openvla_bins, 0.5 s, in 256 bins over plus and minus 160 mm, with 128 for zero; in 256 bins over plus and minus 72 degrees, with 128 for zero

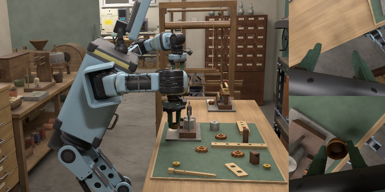R 146 139 1810, 2 97 23, -76 17 -63, 40. L 202 -134 2241, 3 97 24, -73 19 -66, 62. Base. Camera 671, -3 -97 -24

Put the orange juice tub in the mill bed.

127 112 217 127 111 124 71 128 128 128 128 128 128 143 128 128 128
